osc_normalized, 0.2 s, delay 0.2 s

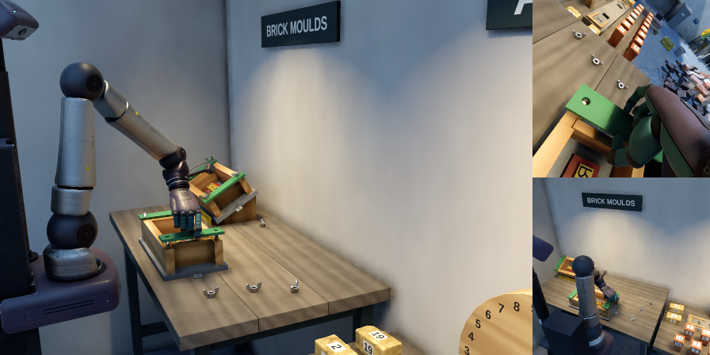R 372 34 105, 0 0 -100, -6 -100 0, 24, tips 16 20 107, 17 74 108, 7 45 62, -10 43 56, -22 42 51. Base. Camera -68 -1269 575, 45 87 -22, 89 -46 -2

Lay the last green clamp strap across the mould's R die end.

[0.002, 0.000, -0.040, 0.009, 0.001, 0.004, 0.81, 0.000, 0.000, 0.000, 0.000, 0.000, 0.000, 0.000, 0.000, 0.000, 0.000, 0.000, 0.000, 0.000, 0.000, 0.000, 0.000, 0.000, 0.000]
